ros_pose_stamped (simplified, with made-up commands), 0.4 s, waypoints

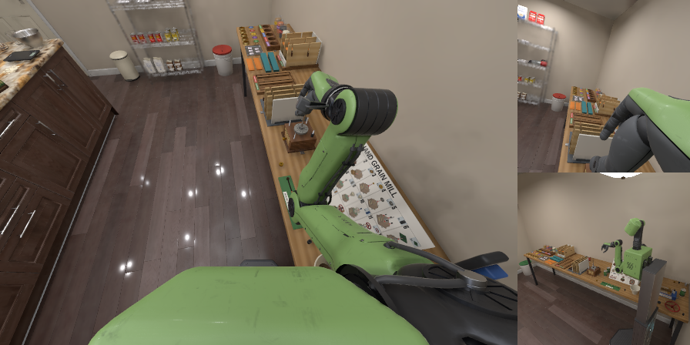R 518 -110 510, 44 27 -85, 89 -21 40, 14, tips 15 26 124, 15 67 126, 6 43 74, -10 40 66. Base. Head 0 58. Camera 121 0 803, 53 0 -85, 0 -100 0
pose: {position: {x: 0.5180, y: -0.1100, z: 0.5098}, orientation: {x: 0.731, y: 0.627, z: 0.268, w: 0.043}}
gripper: {position: 0.0139}
thumb: {thumb_x: 0.0149, thumb_y: 0.0264, thumb_z: 0.1242}
index: {index_x: 0.0153, index_y: 0.0673, index_z: 0.1257}
middle: {middle_x: 0.0062, middle_y: 0.0434, middle_z: 0.0743}
ring: {ring_x: -0.0100, ring_y: 0.0403, ring_z: 0.0658}
base: {forward: 0.0000, left: 0.0000, turn_left: 0.000}
head: {pan: 0.000, tilt: 1.011}

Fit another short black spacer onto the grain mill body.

pose: {position: {x: 0.5161, y: -0.1105, z: 0.5107}, orientation: {x: 0.730, y: 0.627, z: 0.269, w: 0.042}}
gripper: {position: 0.0141}
thumb: {thumb_x: 0.0150, thumb_y: 0.0263, thumb_z: 0.1242}
index: {index_x: 0.0152, index_y: 0.0669, index_z: 0.1257}
middle: {middle_x: 0.0060, middle_y: 0.0435, middle_z: 0.0746}
ring: {ring_x: -0.0100, ring_y: 0.0403, ring_z: 0.0653}
base: {forward: 0.0000, left: 0.0000, turn_left: -0.231}
